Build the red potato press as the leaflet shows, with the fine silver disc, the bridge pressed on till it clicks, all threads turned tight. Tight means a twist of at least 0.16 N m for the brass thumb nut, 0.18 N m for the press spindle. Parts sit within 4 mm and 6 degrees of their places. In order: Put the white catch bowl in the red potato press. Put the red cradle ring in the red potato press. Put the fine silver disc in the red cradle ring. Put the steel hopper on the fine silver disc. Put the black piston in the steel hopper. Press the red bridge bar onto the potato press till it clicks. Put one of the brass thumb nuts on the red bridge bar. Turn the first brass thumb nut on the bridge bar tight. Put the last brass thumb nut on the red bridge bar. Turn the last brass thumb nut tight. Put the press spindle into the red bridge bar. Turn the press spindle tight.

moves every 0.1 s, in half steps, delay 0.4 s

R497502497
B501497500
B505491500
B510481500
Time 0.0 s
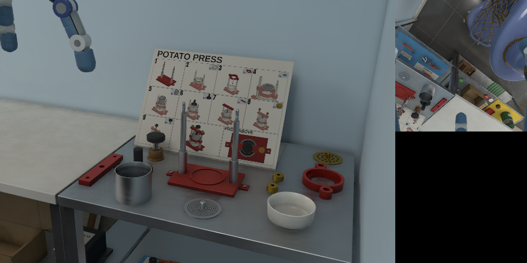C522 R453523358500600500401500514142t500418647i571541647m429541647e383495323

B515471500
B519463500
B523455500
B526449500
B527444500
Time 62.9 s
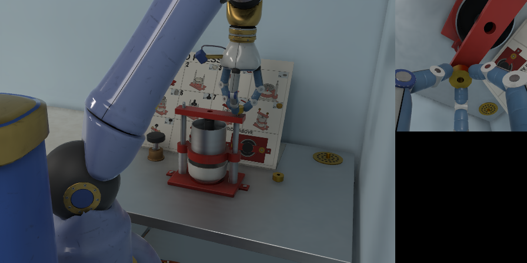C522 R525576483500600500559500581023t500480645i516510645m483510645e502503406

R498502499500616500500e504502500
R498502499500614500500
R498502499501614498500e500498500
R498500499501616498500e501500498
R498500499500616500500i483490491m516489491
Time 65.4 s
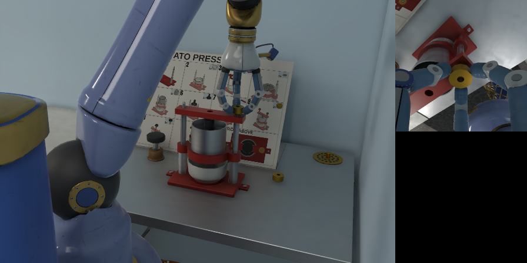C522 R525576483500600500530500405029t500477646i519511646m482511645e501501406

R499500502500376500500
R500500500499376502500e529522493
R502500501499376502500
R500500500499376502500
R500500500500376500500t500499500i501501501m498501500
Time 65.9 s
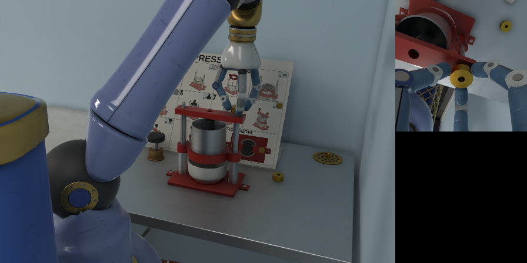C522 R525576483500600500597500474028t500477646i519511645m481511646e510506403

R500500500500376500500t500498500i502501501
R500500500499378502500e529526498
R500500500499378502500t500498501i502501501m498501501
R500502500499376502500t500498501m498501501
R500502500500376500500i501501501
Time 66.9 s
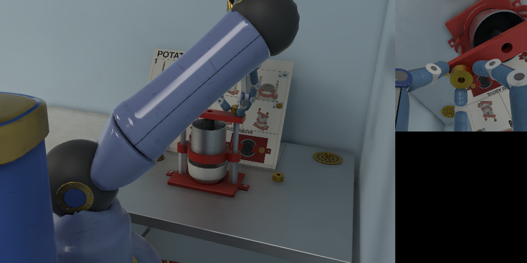C522 R525576483500600500461500592035t500474646i522513647m478513646e526521402

R498500499500376500500
R500500500500376500500e508516506
R500500500500384500500e499498502
R498500499500426500500
R500500500500472500500
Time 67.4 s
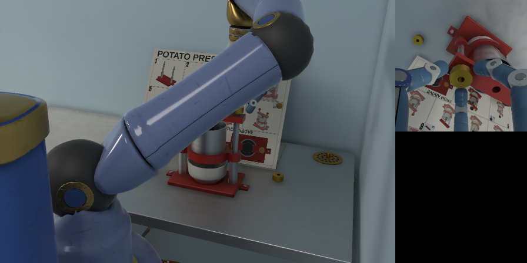C522 R524576483499600500400499506037t500473646i523513646m477513646e532531403

hold
R500500500500500500500
hold
R500500500500504500500t500503500i498499500m502499500
R499500502501518498500t500505500i496498500m504498500
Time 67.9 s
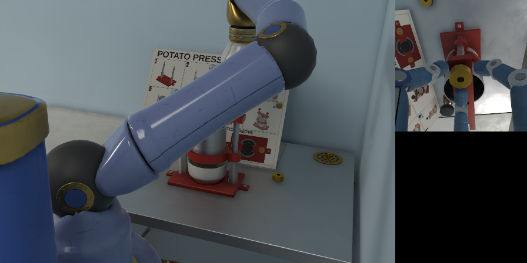C522 R525576483499600500418500443037t500473646i523513646m477513646e532531404

R498502504501534498500
R499502502500532500500t500505500i496498500m504498500
R500500500500524500500t500505500i496498500m504497500
R500498500500526500500t500499500i501500500m504497500
R500500500500538500500t500499500i501500500m504497500
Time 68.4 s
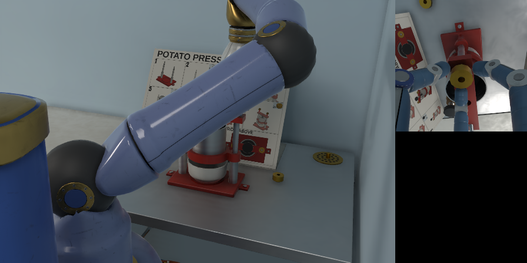C522 R524576483500600500410500456029t500478646i520512646m480512646e531530403

R500500500500570500500t500504498i496498498m503498498
R500500500500602500500t500511496i487493494m510494494
R500500500500620500500t500517493i480489490m517490490
R498498499500624500500t500518492i479488488m519488488
R498498499500624500500i479489489
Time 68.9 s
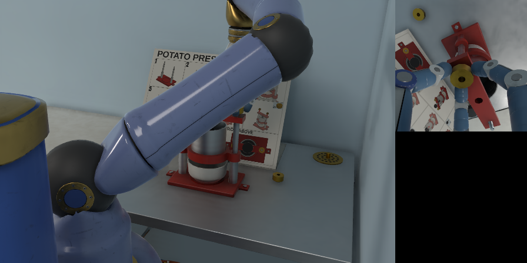C522 R524576484500600500400500497025t500479647i520511647m484510647e529527403

R498498499500624500500i480489489m518489489
R498498499501624498500
R497498501501622498500m519489489
R497498501502622501500
R497498501502624501500
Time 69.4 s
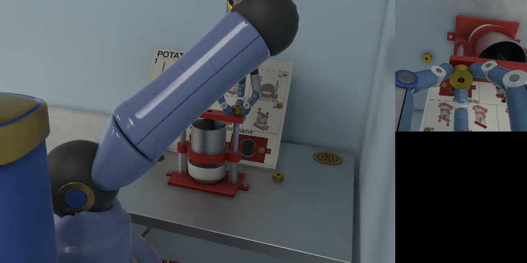C522 R525577483500600499454500589022t500481646i517510646m484509646e522517402

R497498501501624498500
R497498501501622498500
R497498501500622500500
R497498501502624501500i483488490
R497498503501624498500
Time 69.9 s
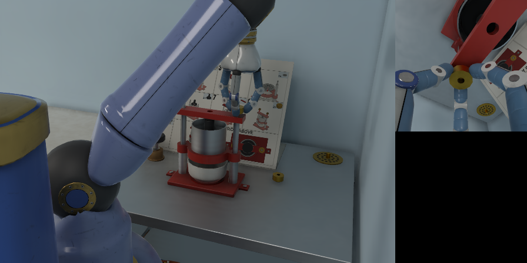C522 R525577483501600499559500581022t500481646i516510646m484509646e513509403

R497498503501622498500
R498498504501622498500
R499498502501622498500e482490505
R499498502501624498500e495496502
R499498502501624498500
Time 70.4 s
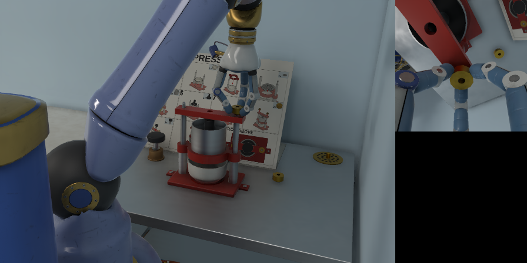C522 R525577483500600500599500483022t500481646i516511646m483510646e505504405

R499498502501624498500
R499498502501618498500
R499498502500594500500
R500498500500570500500t499516492i481487489m520488488
R500500500500556500500e467490514
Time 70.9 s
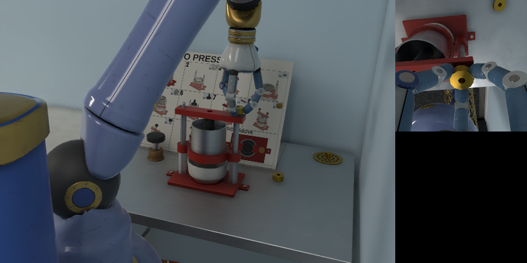C522 R524577483500600500529500404022t500482646i517511646m484510646e501502407

R500498500500540500500e457486518
R500498500500520500500t499511495i487490493m514492493
R501498498t499512495i485490492m514491492
Rt499511495i486490492
Rt499511495i486491493m513491493
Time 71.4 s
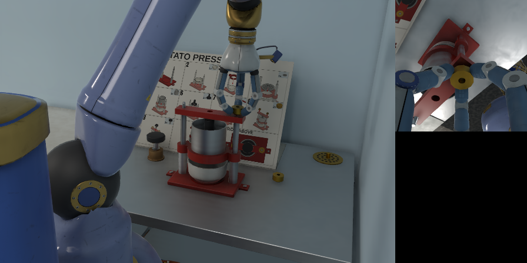C522 R524577483500600500475500403022t500482646i518511647m485510646e494499410

Rt499512495
hold
Rt499510496i488492494m512493494
R500498500500494500500t500504498i495497498m505497498
R500496500500488500500t500499500i501500500m499500500
R500498500500476500500t500499500i501500500m499501500e515504491
R500500500500460500500t500499500i502500500m499501500e528508486
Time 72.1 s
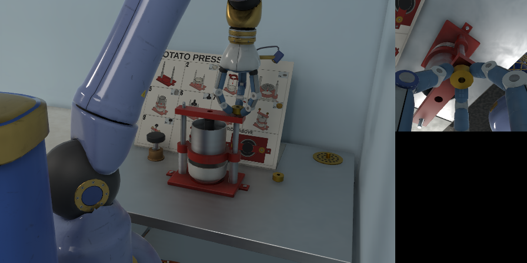C522 R525577483500600500474500403023t500481647i518510647m484510646e493499410

R501502498500430500500t500498500i502501500m499501500e542516479
R500500500502398501500t500495500i504502500m496503500
R500500500502382501500t500494500m495503500
R500498500500376500500t500496500
R502500501500376500500m498501500
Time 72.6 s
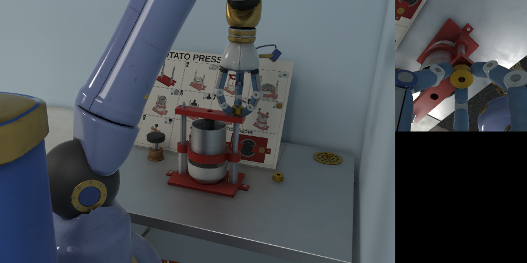C522 R525577483500600500506500400028t500478647i520512647m482511647e498501407

R502500501499376502500
R500500500499376502500
R500500500500376500500
R500500500500376500500e529520493
R500500500500378500500
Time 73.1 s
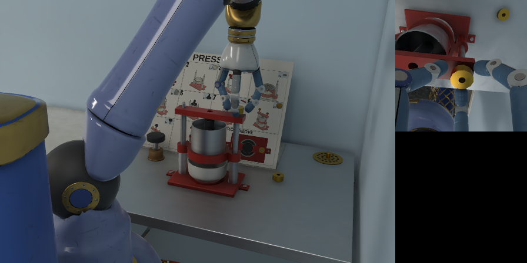C522 R525576483500600500592500460037t500473647i523513647m477514647e507505404

R500500500500378500500
R500500500500376500500
R500500500500376500500
R500502500498376499500e528528501
R500502500498376499500
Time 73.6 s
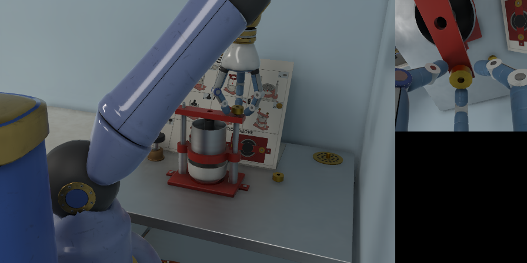C522 R524576483500600501583499555037t500473647i523513647m477514647e516511402

R499500502499376502500
R500500500499376502500
R500500500500378500500
R498500499501376498500
R500500500500376500500
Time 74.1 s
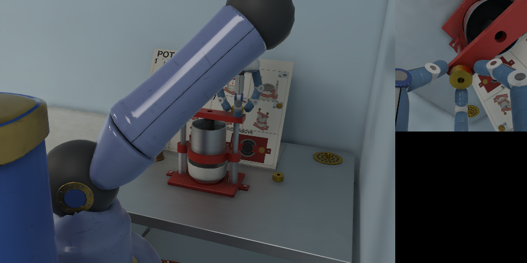C522 R525576483500600501475499597037t500473647i523513647m477514647e524519402

R500500500498376499500e524540511
R499500502498376499500
R500500500500378500500e506514505
R500500500500380500500
R498500499501416498500e498498499
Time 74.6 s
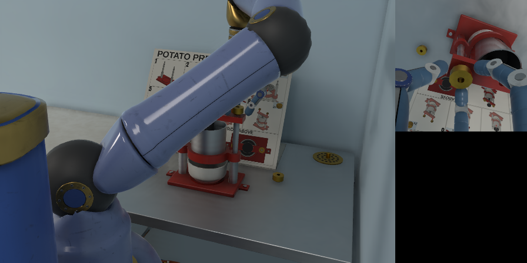C522 R525576483499600500402499520037t500473647i523513647m477514647e531529403

R500500500500464500500
R500498500500492500500
hold
hold
R498500499500520500500t500503500i498499500m502498500
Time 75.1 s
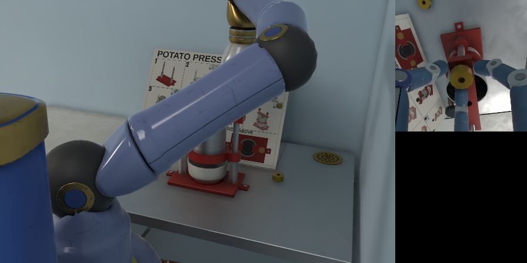C522 R525577483500600500418500443037t500473647i523513647m477514647e531531404

R498500499500538500500t500506500i495497500m505497500
R498500499500536500500
R500498500500524500500t500506500i495497500m505497500
R500500500500526500500t500506500i495497500m505497500
R500500500500538500500t500501499i499499499m505497499
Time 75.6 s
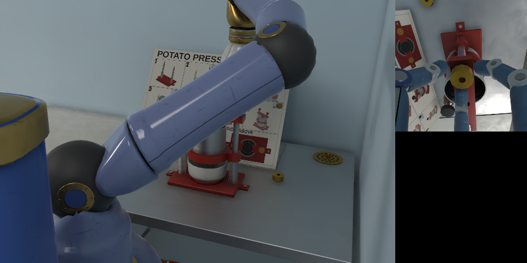C522 R524577483500600500414500450035t500475647i522513647m478513647e531530403

R498500499500570500500t500504498i495497498
R500500500500604500500t500511495i487493493m511493494
R500498500500620500500t500517493i480490490m516490490
R498498499500624500500t500519491i477489487m520488487
R498498499500624500500e475466498
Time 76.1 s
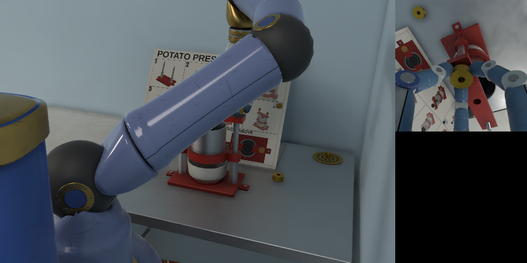C522 R524577483500600500402500479025t500479648i519510648m483510647e529526403

R498498499500624500500i479489488m519488488
R498498499500624500500
R498498499501624498500
R497498501501622498500
R497498501500622500500
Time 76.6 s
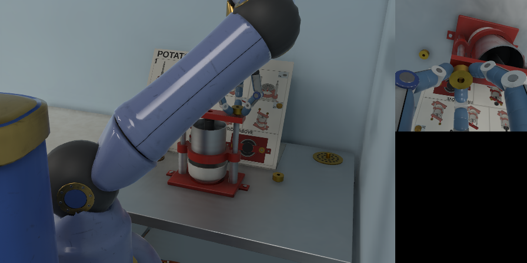C522 R525577483500600500444500583022t500481647i517510647m484509646e522517402

R497498501502622501500
R497498501502624501500
R497498501500624500500
R497498501500624500500
R497498501501624498500
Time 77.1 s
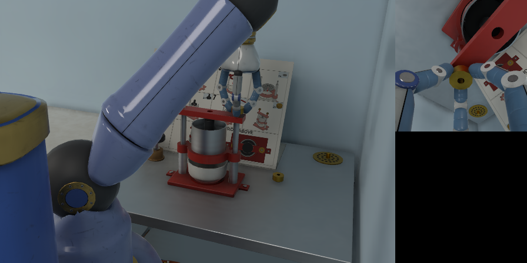C522 R525577483500600500540500592022t500481647i516510646m483509647e513509403

R497498501501622498500t500517492i481487489m521489488
R497498501501622498500
R497498501500622500500e482492507
R499498502500624500500i480486488m521487487e495498502
R500498500500624500500
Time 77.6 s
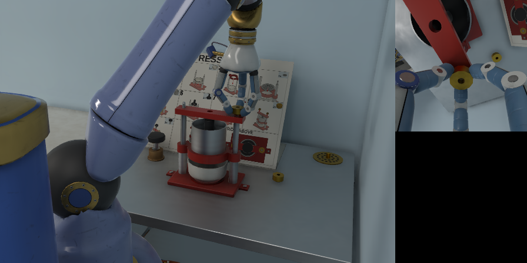C522 R525577483500600500600500493022t500481646i516511647m483510647e505504405

R500498500501624498500
R497498501501618498500
R498498499500592500500
R500498500500566500500
R500500500500550500500i478488488m519487488e477494512
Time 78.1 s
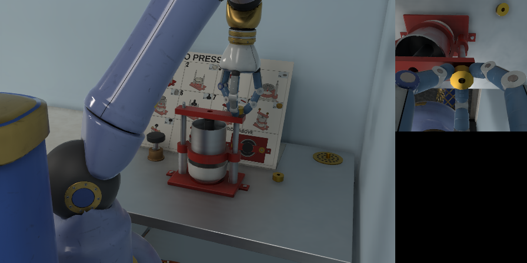C522 R524577483500600500538500408022t500482647i517510647m484510647e501502406

R498498499500540500500t500512495i484492492m513490492e459488519
R498498499500522500500
R498498499500508500500t500513494i483491491m515490491
R501498498t500515493i481490489m516489490
Rt500514493i482490490
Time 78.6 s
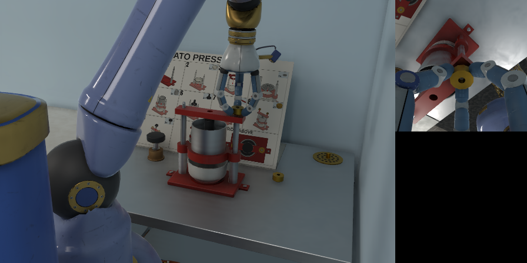C522 R525577483500600500478500402022t500481647i518510647m484510646e494499409

Rt500512494i484491492m514490492
hold
Ri485492492
hold
hold
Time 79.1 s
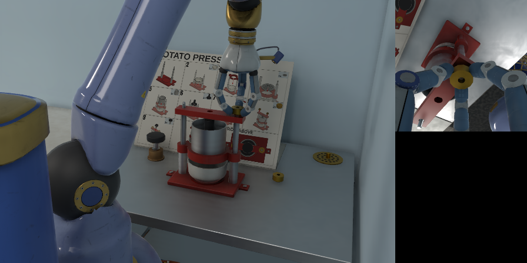C522 R525577483500600500474500403023t500480647i517510647m484509646e493499410

R498496499
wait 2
R499496497500494500500t500508497i491495496m509494496
R499496497500486500500t500501499i498499499m502499499
R498496499500472500500t500499500i501500500m500501500e514504493
R500498500500456500500t500499500i501501500m499501500e533510486
R501500498500424500500t500499500i501501500m498502500e546516481
R500500500500394500500t500498500i502501500m498502500
R500500500500380500500t500495499i505502499m495504499
R500500500499376502500
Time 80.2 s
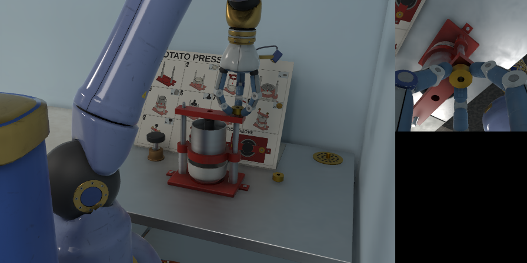C522 R524576483500600500494500400027t500478647i519511647m483510647e496500408

R502500501499376502500t500497500i502501500m496502500
R502500501499376502500e530516492
R500500500500376500500
R498500499500376500500
R501500498499378502500
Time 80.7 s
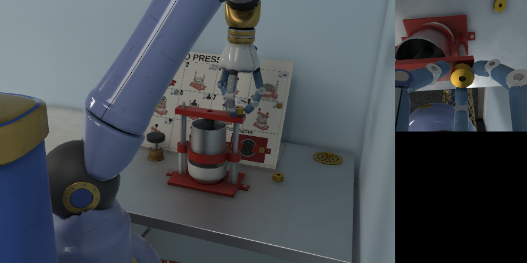C522 R524577483500600500576500435036t500473647i523513647m478513646e506504404

R502500501499376502500
R500500500500376500500i500500499
R500500500500376500500
R500500500500378500500e527526499
R500500500499378502500
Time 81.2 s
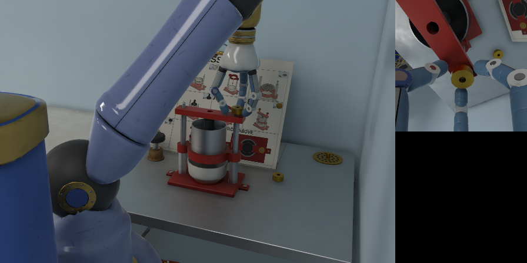C522 R524576483500600500587500550037t500473647i523513647m477513647e515510402

R500500500500376500500
R500500500500376500500
R499502502498376499500
R499502502498376499500
R500500500500376500500
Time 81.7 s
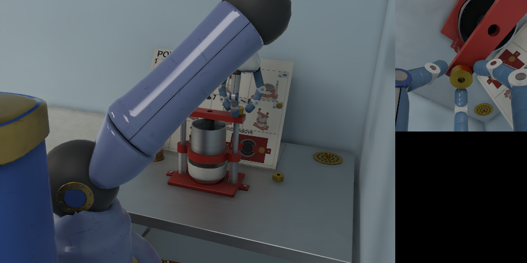C522 R525576483500600501494499600037t500473647i523513646m477513647e523518401

R498500499500376500500
R498500499500376500500e525540509
R499500502500376500500
R500500500500378500500e506514505
R500500500498386499500e499502502
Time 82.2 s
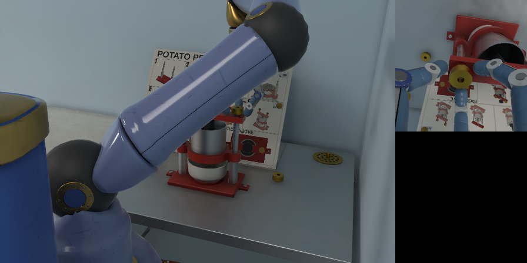C522 R525576483500600501407499538037t500473647i523513646m477513647e529527402

R498498499501426498500
R500500500500470500500
hold
hold
R500500500
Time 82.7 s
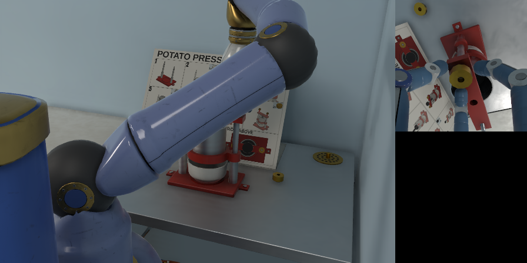C522 R524576483500600500417500444037t500473647i523513646m477513647e532532403

hold
hold
R500502500
hold
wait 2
R501498503500520500500t500506499i496498500m504497500
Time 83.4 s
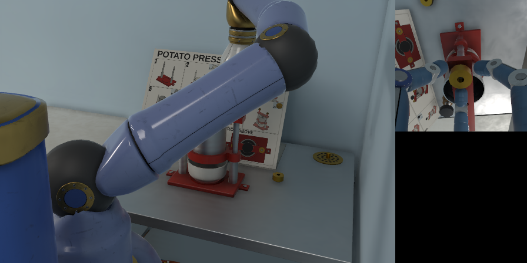C522 R524577483500600500418500442037t500473647i523513646m477513647e532532403

R501496503500536500500
R499498502500534500500t500506500m504497500
R500500500500524500500t500505500i496498500m505498500
R500500500501524498500t500505500i496498500m505498500
R500498500500538500500t500499500i501500500m505498500
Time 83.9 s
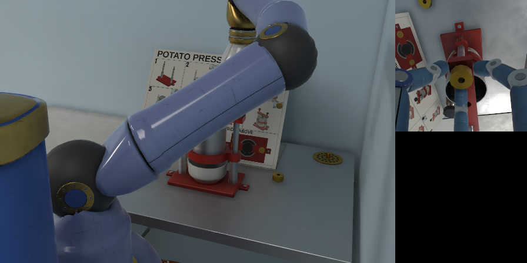C522 R525577483500600500410500456030t500478646i520512646m480511647e531531404

R500498500500572500500t500503498i496498498m504497498
R500500500500604500500t500510495i488494494m510493494
R500500500500620500500t500516493i481490490m516489490
R500498500500622500500t500518492i479489489m518487488
R498498499500622500500
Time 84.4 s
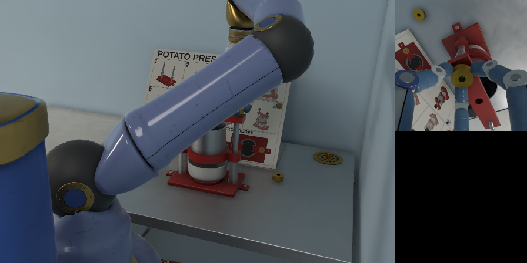C522 R525577484500600500401500488026t500479647i520511647m484511647e529527403

R498498499500624500500
R498498499502624501500
R497498501503624499500
R497498501500624500500
R499498502500624500500
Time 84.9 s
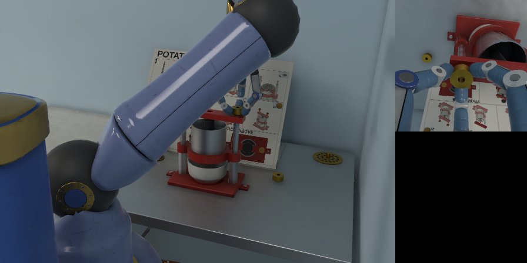C522 R525577483500600500444500583022t500481646i517510646m484509646e522517402

R499498502500622500500t500517492i483489490
R497498501503622499500
R499498502503622499500
R499498502500624500500
R499498502500624500500
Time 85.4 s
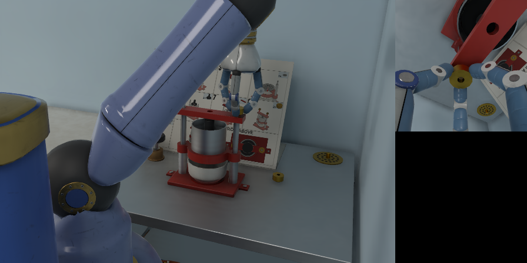C522 R525577483500600500550500587022t500481646i517510646m483509646e513509403

R499498502500624500500
R499498502501624498500
R499498502501622498500e480490506
R499498502501622498500e493496501
R499498502501624498500i484487490m520488488
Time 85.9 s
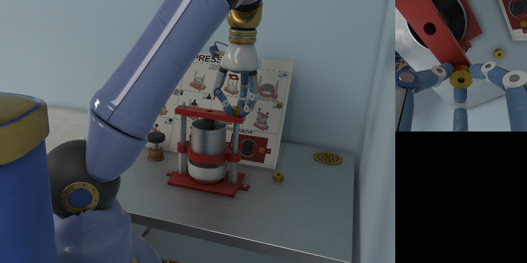C522 R525577483499600500598500483022t500481646i516510646m483509646e505504405

R499498502500624500500
R499498502500618500500
R500498500500596500500
R500498500501570498500
R500500500498556499500e466488518
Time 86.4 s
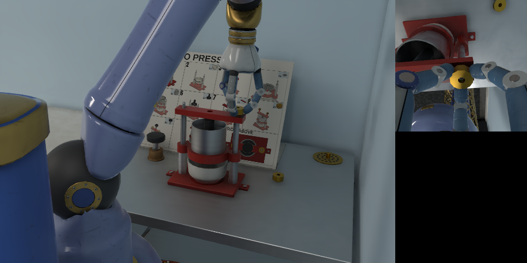C522 R524577483500600500528500404022t500482646i517510646m484510646e501502406

R500498500500540500500t500514494i485489492m516489491e458488521
Rt500511495i488491494m513491493
R501498498500504500500t500512495i486491493m513489492
Rt500512495i487491493m512490493
hold
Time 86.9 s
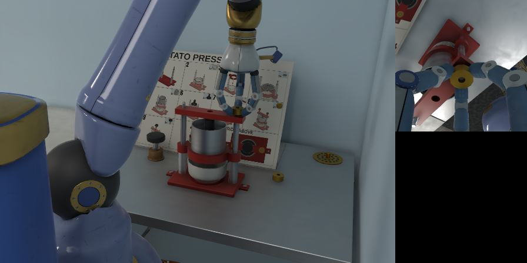C522 R524577483500600500476500403022t500482646i518510646m484510646e494499410

hold
R503498499500494500500t500507497i493495496m507495496
R503496499500486500500t500501500i499500500m501500500
R501498498500472500500t500499500i501500500m500501500e517504492
R500500500500454500500t500498500i502500500m500501500e533508484
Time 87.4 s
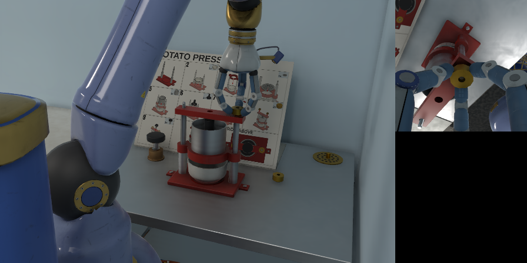C522 R525577483500600500474500403023t500481647i518510646m484509646e493499410

R500500500500424500500t500498499i502500500m499501499e544516480
R500500500500394500500t500498499i503501500m498501499
R500500500500380500500t500495499i505503500m496503499
R500500500500378500500i503502500m496503500
R500500500502376501500t500497500
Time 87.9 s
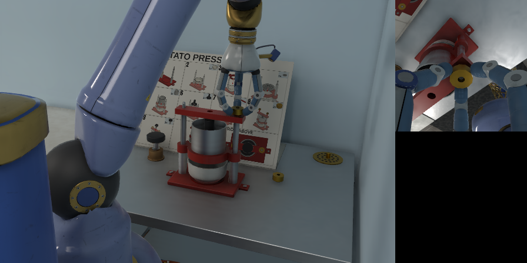C522 R525577483500600500519500402028t500478647i520511646m481511647e499501407

R500500500499376502500
R500500500499376502500m499500500
R502500501500376500500e532520492
R501500498500376500500
R500500500500376500500
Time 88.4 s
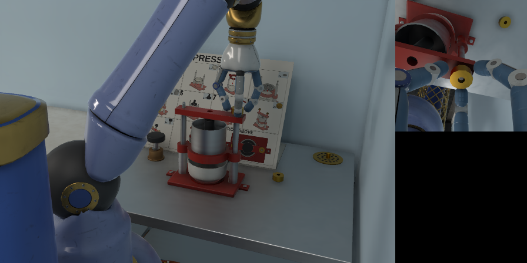C522 R525577483500600501593500463037t500474646i523513646m477514646e508505404

R500500500500376500500
R502500501500378500500
R500500500500378500500e527526499
R500500500500376500500
R500500500500376500500
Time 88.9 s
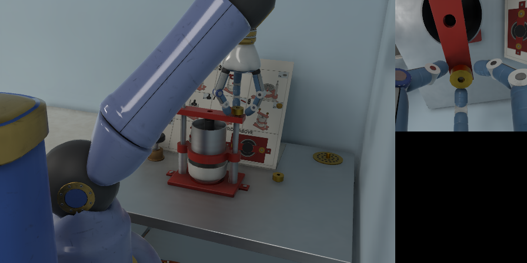C522 R525577483500600501574500568037t500474646i523513646m477513646e517512402

R500500500500376500500
R499502502498376499500
R497500501498376499500
R498500499500376500500
R500500500500376500500
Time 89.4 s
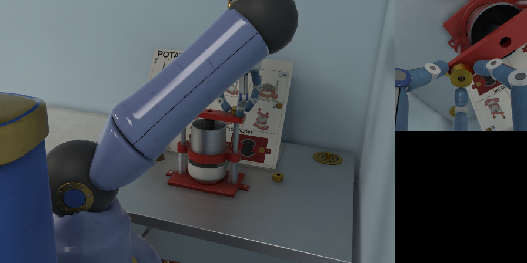C522 R525577483499600501461499592037t500474646i523513646m477513646e524520401

R500500500501378498500e523540508
R499500502501378498500
R500502500500376500500e509516504
R501500498498384499500
R498500499500426500500
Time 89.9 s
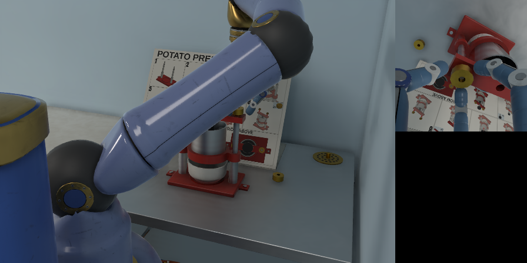C522 R525577483500600501401500517037t500474646i523513646m477513646e531529403

R500500500500470500500
hold
hold
R497500501500520500500t500502500i498499500m502499500
R497502501501538498500t500504500i496498500m504498500
